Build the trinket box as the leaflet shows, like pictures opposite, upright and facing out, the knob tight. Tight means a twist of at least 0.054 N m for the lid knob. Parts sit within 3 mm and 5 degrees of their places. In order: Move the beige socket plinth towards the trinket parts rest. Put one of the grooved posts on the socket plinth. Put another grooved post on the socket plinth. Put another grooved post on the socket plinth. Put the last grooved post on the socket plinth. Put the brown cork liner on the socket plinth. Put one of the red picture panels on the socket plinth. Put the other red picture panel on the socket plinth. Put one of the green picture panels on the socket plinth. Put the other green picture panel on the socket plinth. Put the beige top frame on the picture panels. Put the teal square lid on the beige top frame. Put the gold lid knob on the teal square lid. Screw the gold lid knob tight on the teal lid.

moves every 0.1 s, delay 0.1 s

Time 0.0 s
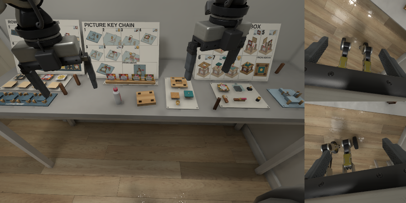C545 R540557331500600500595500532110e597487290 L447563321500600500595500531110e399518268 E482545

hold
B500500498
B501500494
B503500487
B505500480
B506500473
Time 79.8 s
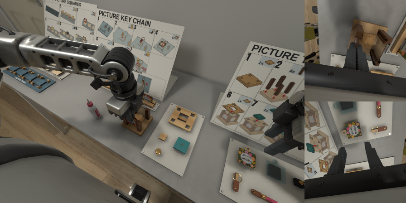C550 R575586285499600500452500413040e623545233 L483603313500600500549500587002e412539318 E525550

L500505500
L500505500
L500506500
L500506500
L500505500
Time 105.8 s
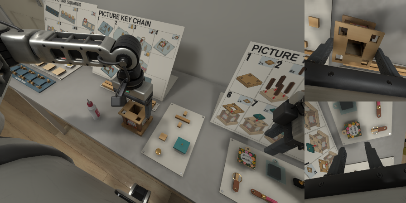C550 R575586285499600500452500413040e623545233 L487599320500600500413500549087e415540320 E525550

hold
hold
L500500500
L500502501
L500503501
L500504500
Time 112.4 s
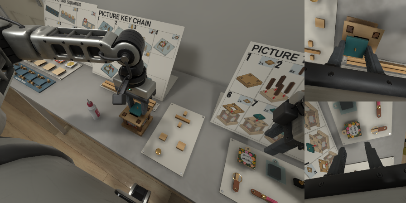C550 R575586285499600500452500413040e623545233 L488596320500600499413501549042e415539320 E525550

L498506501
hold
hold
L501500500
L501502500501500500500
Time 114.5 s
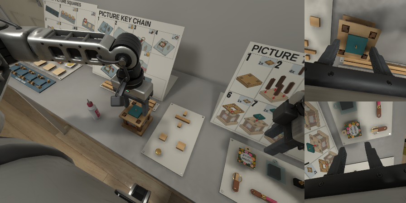C550 R575586285500600500452500413040e623545233 L489596317500600501411500545064e417539321 E525550

L525494463500486500500
L528501457500484500500
L528506455499484500500
L527512458499484500500e549512510
L520523467500484500500
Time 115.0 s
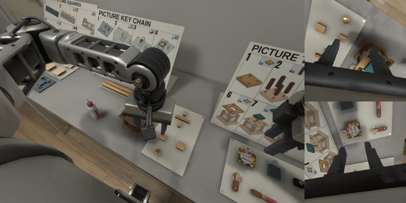C550 R575586285500600500452500413040e623545233 L502596297500600500402500521064e434542327 E525550

L513531479500486500500
L506528490499491500500
L502519497499495500500
L500509500
hold
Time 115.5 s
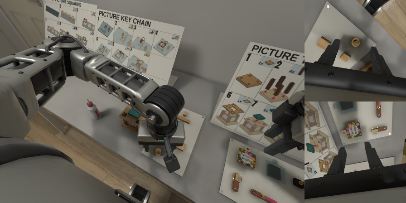C550 R575586285499600500452500413040e623545233 L507609289499600500400499503064e446551327 E525550

hold
L500501500500500500478
L500505500
L500509500
L499512500
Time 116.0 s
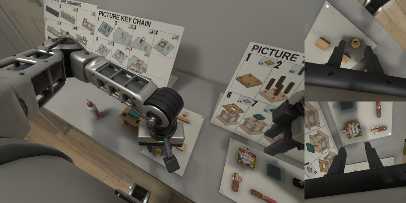C550 R575586285499600500452500413040e623545233 L507610290500600500400500503042e446552327 E525550

L499513500
L499511500
L500508500
L500505501
hold
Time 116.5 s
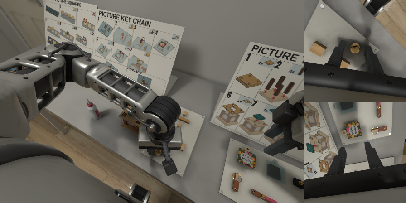C550 R575586285499600500452500413040e623545233 L507616290499600500400499503042e445555326 E525550

L500500500
hold
L500500500500500499473
L500500500
hold
L500500500500500500494
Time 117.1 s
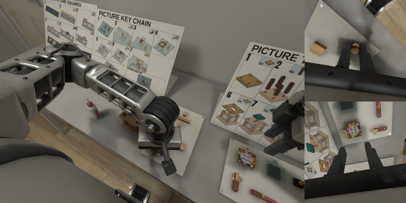C550 R575586285499600500452500413040e623545233 L507616290500600500400500503019e444555326 E525550

L500498500
L500491500500497500500
L500482500500493500500
L499470501500484501500e502486505
L497460505500475501500
L491458514500469500500
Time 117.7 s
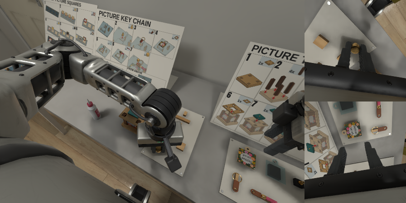C550 R575586285499600500452500413040e623545233 L506605290500600500401500485018e444550328 E525550

L484463524500467500500
L478474534500466501500
L475485541500466501500
L473493543500467500500
L473497541500469500500
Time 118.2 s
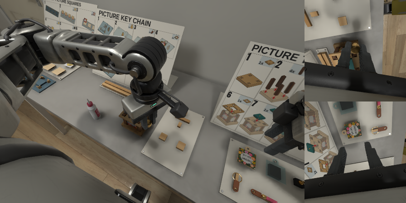C550 R575586285499600500452500413040e623545233 L497591304500600500425500434018e429543326 E525550

L478501533500475500500
L485504524501482500500
L492508513501489501500
L497510505500494501500
L500507501500497500500
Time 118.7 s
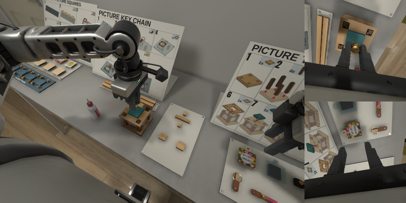C550 R575586285499600500452500413040e623545233 L487592320500600500458500409018e415541319 E525550

hold
L500500500
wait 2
L500501500
L501503500
L501505500
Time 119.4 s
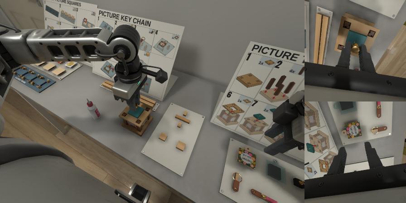C550 R575586285499600500452500413040e623545233 L487594320500600500461500408018e415542319 E525550

L500505500
L500504499
L500504500e500499500
Le499498500
hold
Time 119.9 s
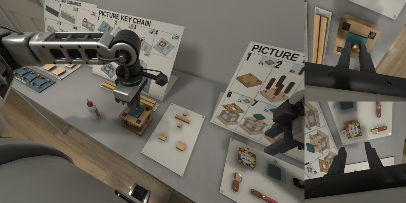C550 R575586285499600500452500413040e623545233 L487596320500600500461500408018e415543319 E525550

hold
L500501500500514500500
L500501500500530500500
L500501500500543500500
L500501500500551500500
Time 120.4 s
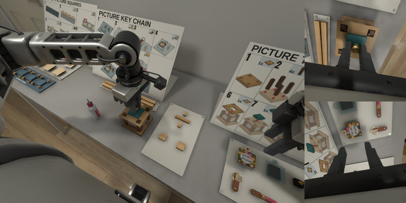C550 R575586285499600500452500413040e623546233 L487597320500600500442500419018e415543319 E525550

L500501500500555500500e500495501
L500501500500556500500
L500501500500556500500
L500501500500555500500
L500500500500556500500
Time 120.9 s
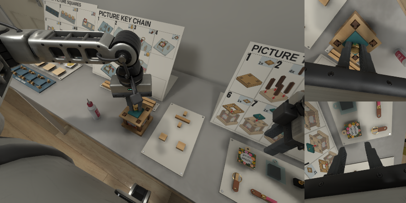C550 R575586285499600500452500413040e623545233 L487597320500600500401500517018e415541319 E525550

L500500500500556500500
L500501500500556500500e500495501
L500501500500556499500
L500500500500555499500
L500500500500555500500
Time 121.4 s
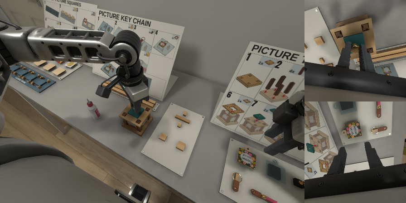C550 R575586285499600500452500413040e623545233 L487597320500600500456500590018e415539320 E525550

L500501500500556500500
L500501500500556500500
L500500500500555499500e500496500
L500500499500555500500
L500501499500556500500
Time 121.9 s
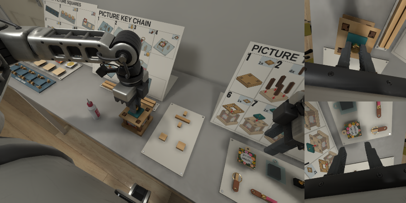C550 R575586285499600500452500413040e623545233 L487597320500600500556500583018e415539320 E525550

L500501500500556500500
L500500500500556500500
L500500500500556500500e499497500
L500500500500556500500
L500501500500555500500
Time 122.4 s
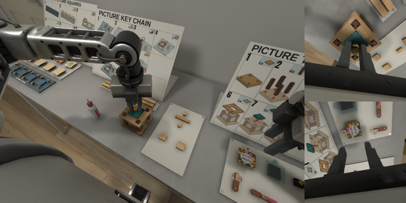C550 R575586285499600500452500413040e623546233 L487597320500600500600500492018e415538320 E525550

L500501500500555500500
L500500500500556500500
L500500500500556500500e501494501
L500500500500552500500
L500500500500532500500
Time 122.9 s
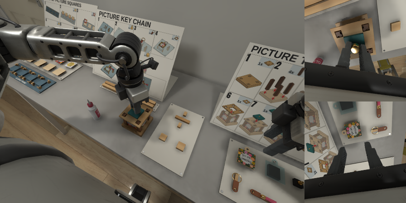C550 R575586285499600500451500413040e623546233 L487597320500600501534501406018e415536320 E525550

L500500500500511500500
hold
hold
L500500500500500500513
hold
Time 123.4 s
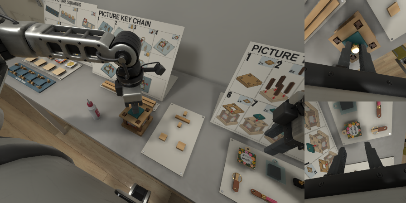C550 R575586285499600500452500413040e623545233 L487597320500600501516501401018e415536320 E525550

hold
hold
L500500500500493500500
L500500500500479500500
L500500500500464500500
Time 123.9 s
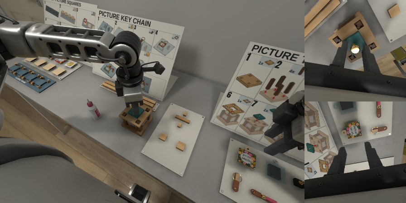C550 R575586285499600500452500413040e623545233 L487597320500600501529501404031e415536320 E525550

L500500500500453500500
L500500500499447500500
L500500500499444500500
L500500500500444500500e500499500
L500501500500444500500
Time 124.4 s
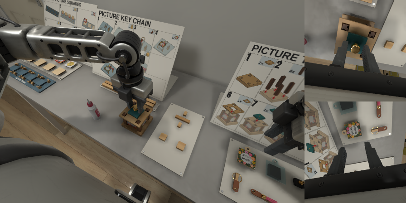C550 R575586285499600500452500413040e623545233 L487597320500600500592500461031e415538320 E525550

L500500500500444500500
L500500500500444500500
L500500500500444500500
L500500500500444500500
L500500500500444500500e500499500
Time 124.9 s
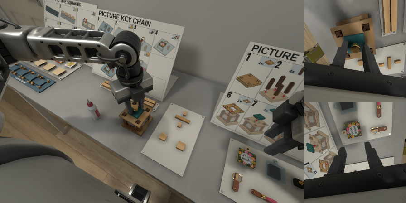C550 R575586285499600500452500413040e623545233 L487597320500600500572500569031e415539320 E525550

L500500500500444500500
L500500500500444500500
L500500500500444500500
L500500500500444500500
L500500500500444500500
